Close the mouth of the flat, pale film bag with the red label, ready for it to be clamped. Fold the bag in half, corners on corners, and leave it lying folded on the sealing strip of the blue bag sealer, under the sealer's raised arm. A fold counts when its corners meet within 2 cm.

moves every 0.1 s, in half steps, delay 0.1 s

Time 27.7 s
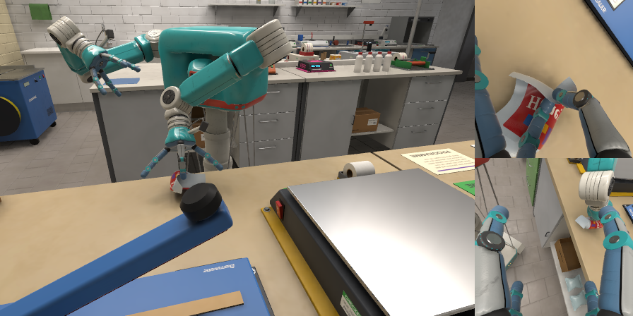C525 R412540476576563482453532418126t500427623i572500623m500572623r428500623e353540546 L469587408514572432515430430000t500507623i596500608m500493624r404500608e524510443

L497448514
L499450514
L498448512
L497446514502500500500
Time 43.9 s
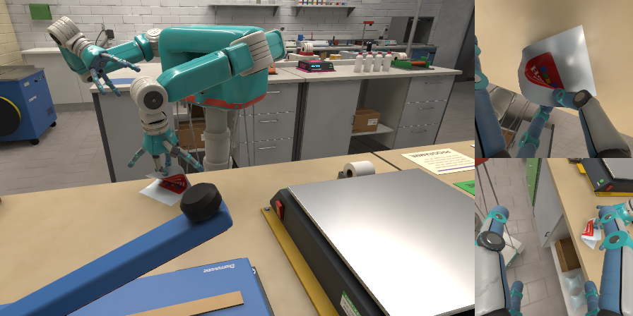C525 R412540476576563482453532418126t500427623i572500623m500572623r428500623e353540546 L457587414504598518486519403000t500507623i596500608m500493624r404500608e513516445

L500498500500474502500
L500498500500468500500
L498498500500466500500
L498498500500466500500
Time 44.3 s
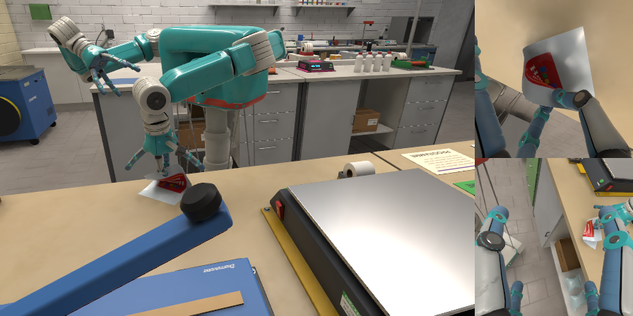C525 R412540476576563482453532418126t500427623i572500623m500572623r428500623e353540546 L456587414500598518504518402000t500507623i596500608m500493624r404500608e514516445

L500498500500468500500
L500500500500468500500
L500500502500468500500
L500498502500468500500
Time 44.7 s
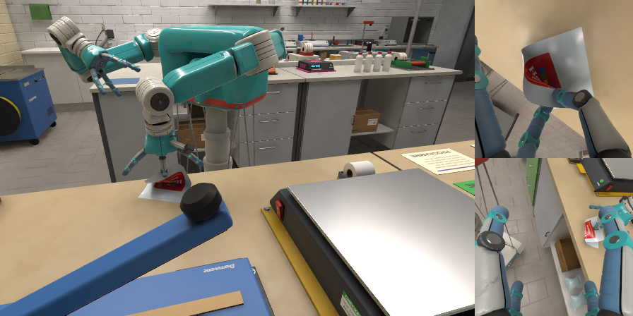C525 R412540476576563482453532418126t500427623i572500623m500572623r428500623e353540546 L456588414495598518528518406000t500507623i596500608m500493624r404500608e516516444

L500496500500470500500
L500496500500480500500
hold
L500498502
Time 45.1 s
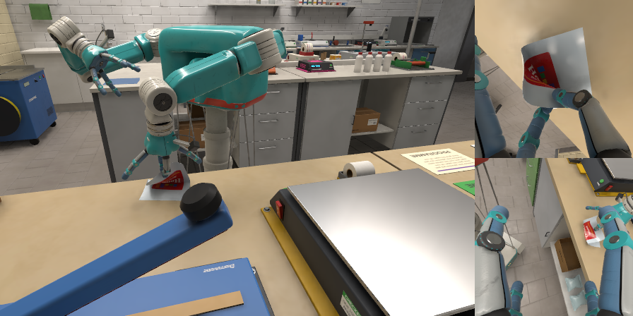C525 R412540476576563482453532418126t500427623i572500623m500572623r428500623e353540546 L456588414492598517545518412000t500507623i596500608m500493624r404500608e518515444

hold
hold
hold
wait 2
L502504492502500502500
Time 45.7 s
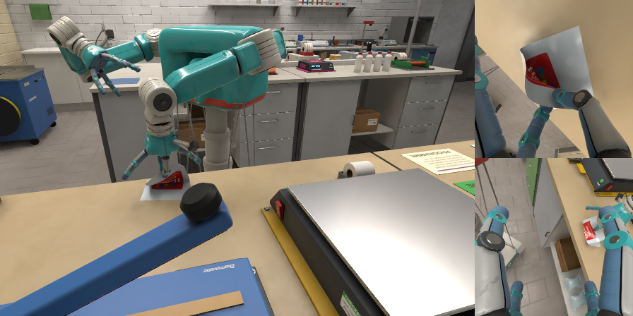C525 R412540476576563482453532418126t500427623i572500623m500572623r428500623e353540546 L456588414492598517544518412000t500507623i596500608m500493624r404500608e518515444

L503512484504500502500
L501516480504500502500
L501514482504500502500
L502514488
